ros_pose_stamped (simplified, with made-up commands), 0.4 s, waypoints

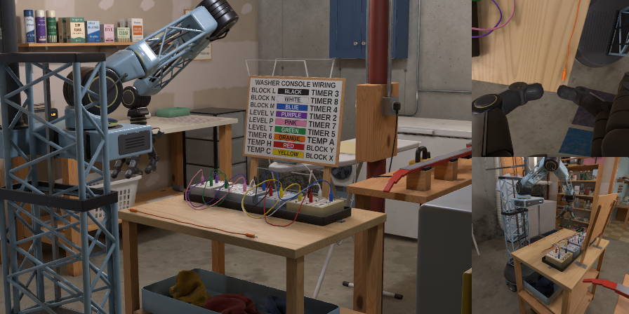R 512 199 134, -4 -13 -99, -100 0 4, 20, tips 0 -23 158, 30 120 161, 0 21 160, -30 124 157. Base. Camera -1437 -1426 607, 83 53 -16, 53 -85 -1
pose: {position: {x: 0.5121, y: 0.1988, z: 0.1340}, orientation: {x: 0.707, y: -0.704, z: 0.031, w: 0.060}}
gripper: {position: 0.0203}
thumb: {thumb_x: 0.0000, thumb_y: -0.0228, thumb_z: 0.1581}
index: {index_x: 0.0303, index_y: 0.1200, index_z: 0.1611}
middle: {middle_x: 0.0000, middle_y: 0.0209, middle_z: 0.1600}
ring: {ring_x: -0.0303, ring_y: 0.1244, ring_z: 0.1573}
base: {forward: 0.0000, left: 0.0000, turn_left: 0.000}

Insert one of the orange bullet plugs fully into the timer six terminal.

pose: {position: {x: 0.4657, y: 0.2183, z: 0.0635}, orientation: {x: 0.704, y: -0.704, z: -0.090, w: -0.027}}
gripper: {position: 0.0202}
thumb: {thumb_x: 0.0000, thumb_y: -0.0231, thumb_z: 0.1578}
index: {index_x: 0.0303, index_y: 0.1235, index_z: 0.1579}
middle: {middle_x: 0.0000, middle_y: 0.0207, middle_z: 0.1601}
ring: {ring_x: -0.0303, ring_y: 0.1249, ring_z: 0.1573}
